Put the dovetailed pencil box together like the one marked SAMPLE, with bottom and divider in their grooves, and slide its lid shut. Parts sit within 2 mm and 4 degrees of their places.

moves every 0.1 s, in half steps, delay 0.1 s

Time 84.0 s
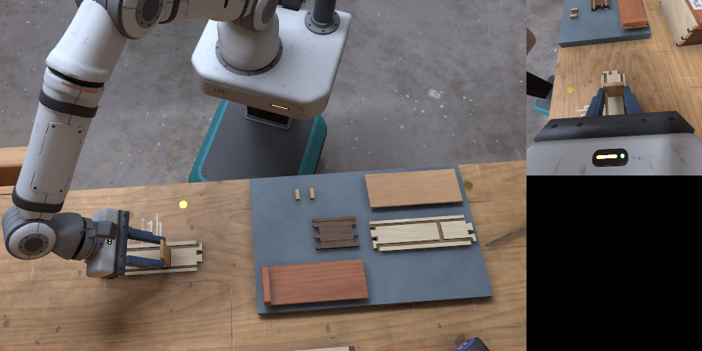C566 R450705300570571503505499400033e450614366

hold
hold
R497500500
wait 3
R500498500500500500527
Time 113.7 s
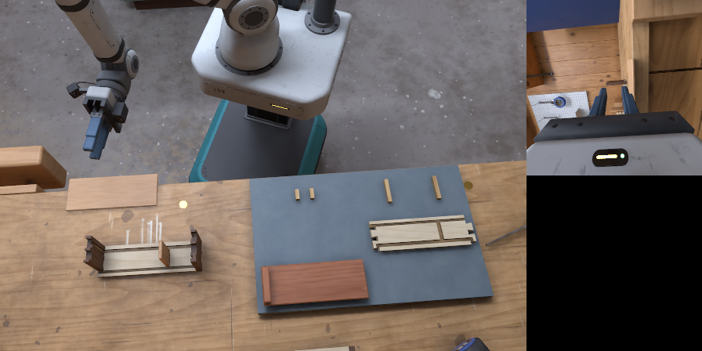C566 R408707352487500401500600500026e416614410

R499524487
R498540479
R497546473
R497540470
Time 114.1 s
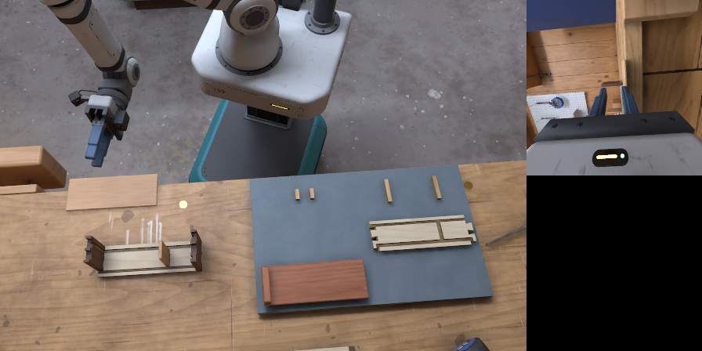C566 R408713349487500401500600500026e413619407

R497528470
R498514472
R498506476
R498500479
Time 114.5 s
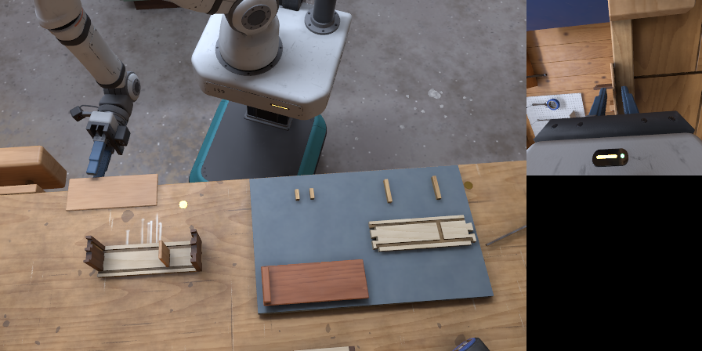C566 R407718343487500401500600500026e411625400

R497500483
R498500486
R499500492
hold
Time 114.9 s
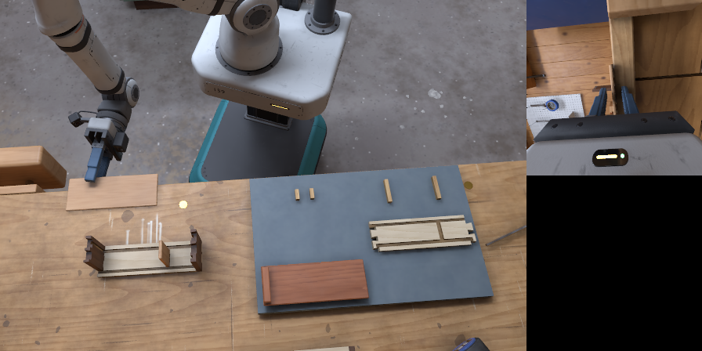C566 R407718339487500401500600500026e412625397

R500498500
R500500500500500500473
hold
hold
hold
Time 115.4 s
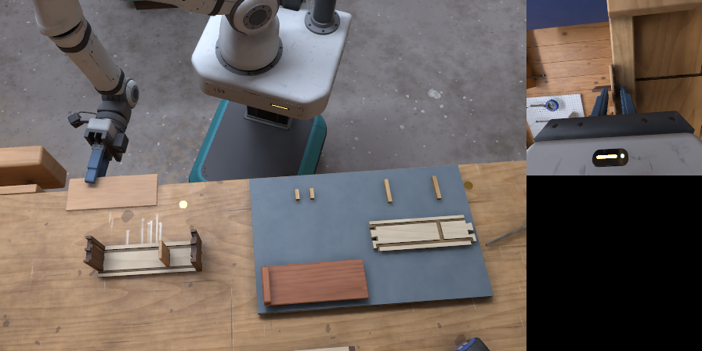C566 R407718339487500401500600500017e412625396

hold
hold
hold
hold
R500492500
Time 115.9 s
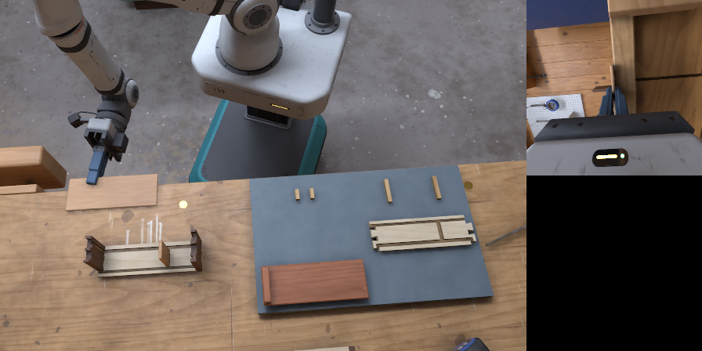C566 R407718339487500401500600500004e412625396

R501482498504502501500
R502460497513502507500
R506440492521502515500
R509420484531504525500
